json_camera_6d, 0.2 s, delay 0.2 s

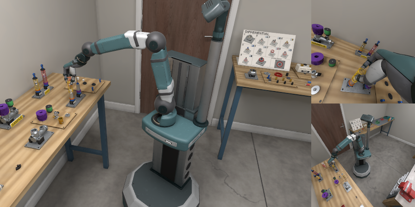R -482 -123 1324, -18 92 35, -85 -32 41, 10, tips 16 30 124, 15 65 125, 7 45 63. Base. Camera 790, 6 -84 -54
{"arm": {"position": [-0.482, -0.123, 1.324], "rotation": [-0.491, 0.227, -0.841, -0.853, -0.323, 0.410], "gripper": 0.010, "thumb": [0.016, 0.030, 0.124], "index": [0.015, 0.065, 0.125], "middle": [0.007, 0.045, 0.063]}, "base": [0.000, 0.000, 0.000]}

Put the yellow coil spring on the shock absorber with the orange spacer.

{"arm": {"position": [-0.484, -0.095, 1.341], "rotation": [-0.491, 0.226, -0.842, -0.853, -0.324, 0.410], "gripper": 0.000, "thumb": [0.017, 0.042, 0.121], "index": [0.017, 0.053, 0.122], "middle": [0.007, 0.045, 0.063]}, "base": [0.000, 0.000, 0.000]}
